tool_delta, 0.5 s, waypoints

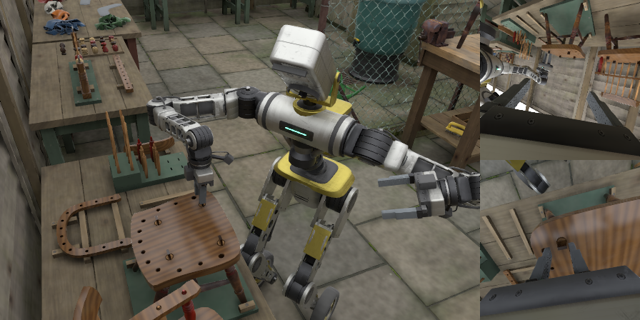R -100 792 911, -3 100 -1, 38 0 -92, 34. L 370 615 714, -92 34 20, -21 0 -98, 110. Base. Camera 1089, 2 58 81, 100 -3 0

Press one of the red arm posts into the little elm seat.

R493376489500491500500 L500500500
